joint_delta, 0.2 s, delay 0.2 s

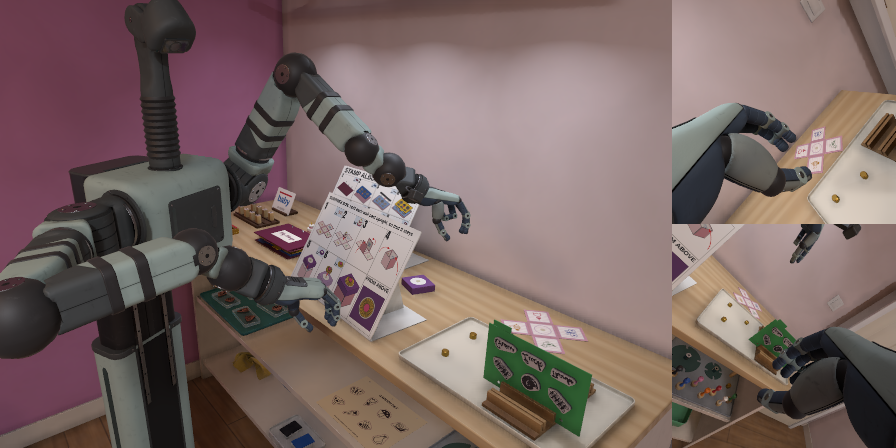R joints 93 54 94 133 42 21 -68, 440 -44 237, 22 26 -94, 61 72 34, 25, tips 13 21 104, 18 58 105, 3 58 105, -10 58 102. L joints 153 1 9 108 38 2 42, 584 288 322, 34 5 -94, -62 -74 -27, 29, tips 13 -19 104, 20 -60 105, 5 -60 106, -8 -34 56. Torso joints 776. Base. Camera 826 -690 690, -45 83 -34, 88 48 0

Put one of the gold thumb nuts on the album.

R500499500499500500500501t500501500i500501500m500500500r500499500 L486506496499495513503501t500500500i500500500m500500500r501500500
